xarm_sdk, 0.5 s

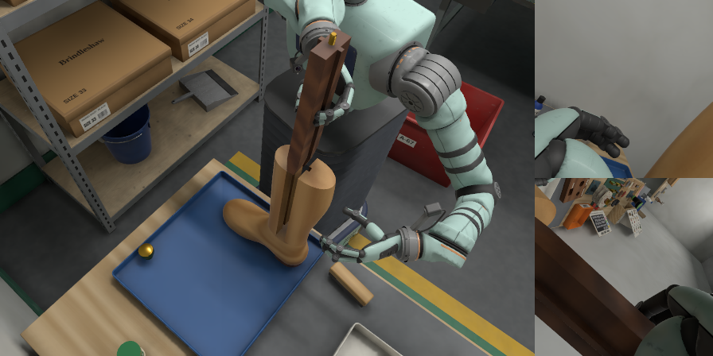R 418 235 500, 96 25 -7, -25 97 1, 17, tips 12 25 103, 17 54 104, 3 55 104. L 388 328 250, 19 -98 -7, -98 -19 4, 62, tips 13 -2 105, 18 -77 105, 3 -77 105. Camera 739 477 934, -39 -38 -84, -75 65 6
right.set_servo_cartesian([418.2, 234.5, 500.4, 169.4, 86.2, -175.8])
right.set_gripper_position(179)
right.move_thumb(11.9, 24.9, 103.1)
right.move_index(17.4, 54.1, 104.4)
right.move_middle(2.9, 54.8, 103.7)
left.set_servo_cartesian([388.2, 327.7, 249.9, 146.9, -85.3, -46.1])
left.set_gripper_position(654)
left.move_thumb(12.6, -2.1, 104.5)
left.move_index(18.1, -76.8, 105.4)
left.move_middle(3.4, -76.6, 105.5)

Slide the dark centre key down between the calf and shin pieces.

right.set_servo_cartesian([417.2, 235.6, 496.3, 149.8, 85.6, -195.4])
right.set_gripper_position(21)
right.move_thumb(14.1, 53.3, 90.8)
right.move_index(16.8, 33.6, 96.0)
right.move_middle(4.0, 43.4, 98.4)
left.set_servo_cartesian([388.6, 323.3, 266.8, 150.1, -85.0, -49.3])
left.set_gripper_position(759)
left.move_thumb(12.6, 2.9, 104.5)
left.move_index(18.1, -81.8, 105.4)
left.move_middle(3.4, -81.6, 105.4)
